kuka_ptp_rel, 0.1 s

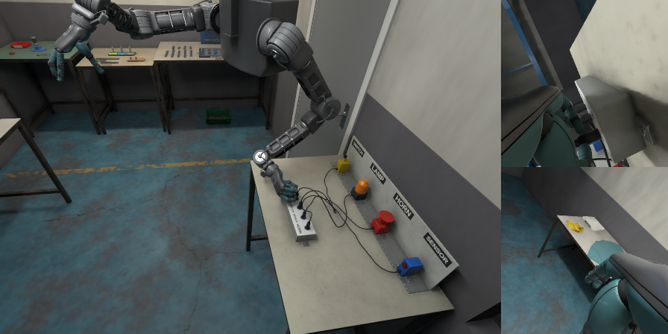R joints 83 18 -62 81 -132 92 -128, 654 -47 1366, 0 0 -100, 100 0 0, 96, tips 15 -12 123, 21 106 124, 4 106 125, -13 107 122. L joints -42 18 -8 103 -62 -95 43, 97 488 918, -61 74 -28, -78 -63 2, 7, tips 17 -31 106, 18 -63 108, 6 -44 63, -10 -43 56. Torso joints 575. Base. Camera 724 917 1693, -48 -58 -66, -79 61 4

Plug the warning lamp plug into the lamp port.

R: PTP_REL {A1 -0.05, A2 -0.01, A3 -0.01, A4 0.08, A5 -0.01, A6 0.02, A7 0.09}
L: PTP_REL {A1 -0.97, A2 -0.05, A3 0.15, A4 4.05, A5 0.25, A6 -0.78, A7 -1.74}
L: GRIP(14.4)
L: SET_thumb({thumb_x 0.0, thumb_y -2.5, thumb_z -1.7})
L: SET_index({index_x -0.2, index_y 1.8, index_z 0.8})
L: SET_ring({ring_x 0.0, ring_y 1.3, ring_z 1.4})
